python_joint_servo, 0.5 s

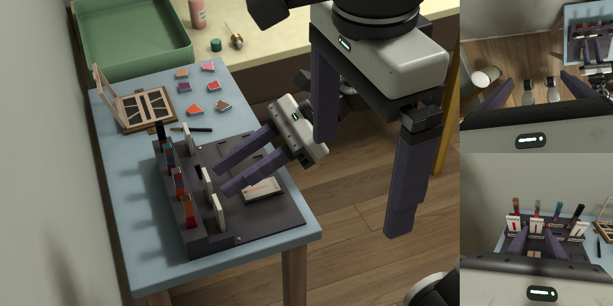R joints 39 73 -81 128 -20 -58 -77, 501 -309 59, 90 -4 -44, -7 -100 -5, 47. L joints 117 6 -92 76 -64 98 -109, 440 -18 311, 0 0 -100, 0 -100 0, 128. Torso joints 262. Base. Camera 652 300 691, -19 -71 -68, -94 34 -9
right.servo_j([0.675, 1.270, -1.414, 2.225, -0.353, -1.007, -1.337])
right.gripper.move(0.047)
left.servo_j([2.047, 0.110, -1.598, 1.322, -1.116, 1.709, -1.904])
left.gripper.move(0.128)
torso.move(0.262)
base.move(0.000, 0.000, 0.000)

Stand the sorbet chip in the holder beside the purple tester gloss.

right.servo_j([0.701, 1.320, -1.202, 2.328, 0.261, -1.063, -0.756])
